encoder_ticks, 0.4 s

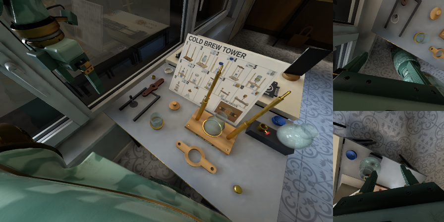R joints 97 79 -73 108 -132 125 -129, 455 -431 203, -2 0 -100, -91 -41 2, 65. L joints 147 88 -105 138 164 -137 105, 328 350 278, 0 0 -100, 0 -100 0, 110. Torso joints 210. Base. Head 22 57. Camera 189 27 510, 51 21 -84, 38 -92 0
3148,2946,1214,3277,548,3468,580,65,3723,3044,856,3614,3918,490,3244,110,210,0,0,2048,2303,2692

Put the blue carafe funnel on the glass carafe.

3150,2813,1192,3092,522,3442,507,70,3722,3044,856,3614,3917,491,3243,110,210,0,0,2048,2303,2692
